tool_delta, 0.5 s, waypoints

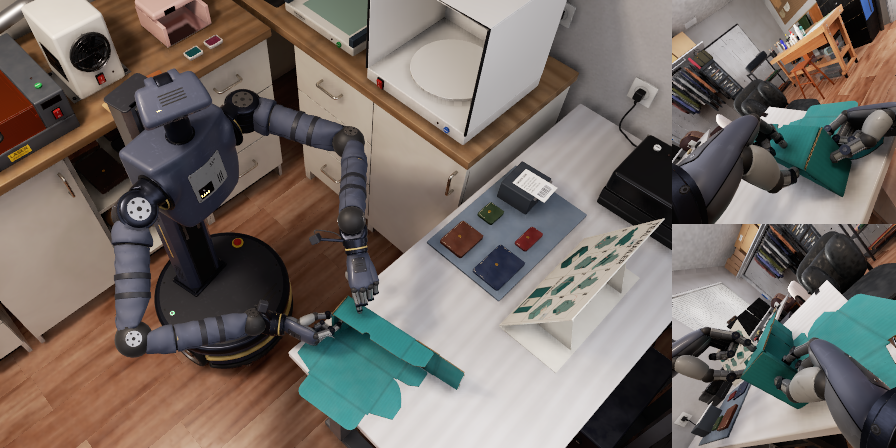R -26 1539 755, 85 3 52, 52 2 -85, 0, tips 18 46 123, 21 71 126, 6 45 63, -11 43 56, -22 41 51. L 36 1479 765, 6 96 -29, -17 30 94, 20, tips 17 -23 125, 15 -72 126, 7 -44 74, -9 -40 66, -21 -39 60. Base. Camera 2418, -1 82 57, 100 1 0

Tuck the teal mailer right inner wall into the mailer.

R502501506527500500500t505529483i499467486m500500500r500500500l501500501 L499501504499500500498t498500500i500504499m500501499r500500500l500500500 B500500500
